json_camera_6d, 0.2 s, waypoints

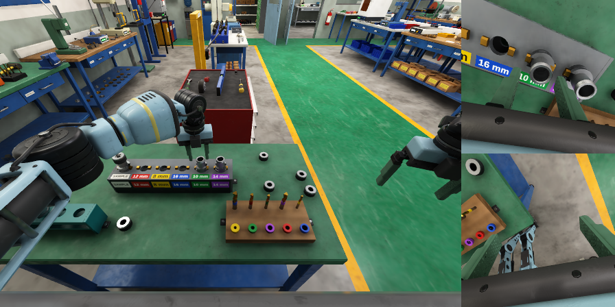R 424 78 425, 0 74 68, 94 23 -24, 110. L -116 10 660, 0 74 67, 99 -10 12, 48. Base. Head 0 42. Camera 600, 0 -74 -67
{"right": {"position": [0.424, 0.078, 0.425], "rotation": [0.333, -0.636, 0.696, 0.943, 0.227, -0.243], "gripper": 0.110}, "left": {"position": [-0.116, 0.010, 0.660], "rotation": [-0.155, -0.664, 0.731, 0.988, -0.105, 0.115], "gripper": 0.048}, "base": [0.000, 0.000, 0.000], "head": [0.000, 0.735]}

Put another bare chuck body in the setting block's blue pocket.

{"right": {"position": [0.424, 0.078, 0.425], "rotation": [0.333, -0.636, 0.696, 0.943, 0.226, -0.244], "gripper": 0.110}, "left": {"position": [-0.147, -0.001, 0.634], "rotation": [-0.266, -0.648, 0.714, 0.964, -0.178, 0.197], "gripper": 0.054}, "base": [0.000, 0.000, 0.000], "head": [0.001, 0.735]}
